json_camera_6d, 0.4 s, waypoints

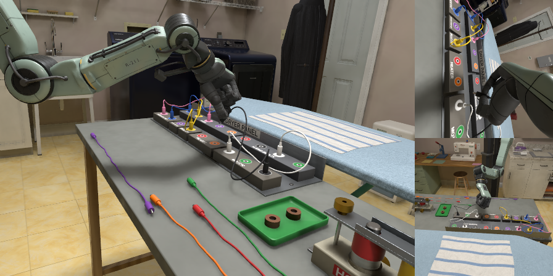R 58 -56 851, 43 89 16, 27 -29 92, 0, tips 23 40 128, 25 65 130, 8 54 76, -13 52 67. Base. Camera 329, 6 -95 -31
{"arm": {"position": [0.058, -0.056, 0.851], "rotation": [-0.862, 0.349, 0.366, 0.270, -0.295, 0.917], "gripper": 0.000, "thumb": [0.023, 0.040, 0.128], "index": [0.025, 0.065, 0.130], "middle": [0.008, 0.054, 0.076], "ring": [-0.013, 0.052, 0.067]}, "base": [0.000, 0.000, 0.000]}

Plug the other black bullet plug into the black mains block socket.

{"arm": {"position": [0.150, -0.035, 0.879], "rotation": [-0.657, 0.670, 0.345, 0.169, -0.315, 0.934], "gripper": 0.000, "thumb": [0.024, 0.057, 0.119], "index": [0.028, 0.050, 0.120], "middle": [0.008, 0.053, 0.076], "ring": [-0.013, 0.052, 0.067]}, "base": [0.000, 0.000, 0.000]}
